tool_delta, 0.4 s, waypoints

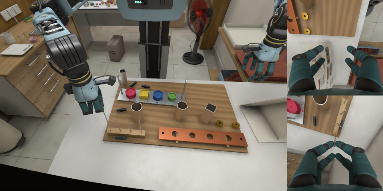R -181 399 288, 0 100 -1, 20 -1 -98, 1, tips 19 -9 131, 19 8 131, -19 7 131, -19 -7 130. L 433 413 458, 0 100 0, 6 0 100, 55, tips 18 36 130, 19 -36 131, -19 -36 131, -19 36 131. Base. Camera 608, -3 76 65, 100 4 0

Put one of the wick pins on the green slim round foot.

R562477451500500500499t500501500i500498499m500499500r500501500 L500500500500500500501t500500500i500500500m500499500r500500500 B500500500
